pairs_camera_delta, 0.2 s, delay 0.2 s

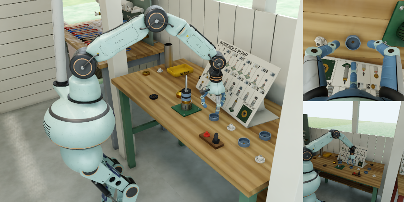R 318 30 1576, 5 87 49, -10 -48 87, 77, tips 0 -46 147, 40 23 147, -40 23 147. Base. Camera 880, -6 -87 -49

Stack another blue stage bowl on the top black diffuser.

position x=+1 y=+7 z=+3 rotation rx=+0.0 ry=+0.1 rz=-0.2 grip=-2 thumb thumb_x=+0 thumb_y=+2 thumb_z=+0 index index_x=-2 index_y=-1 index_z=+0 middle middle_x=+2 middle_y=-1 middle_z=+0
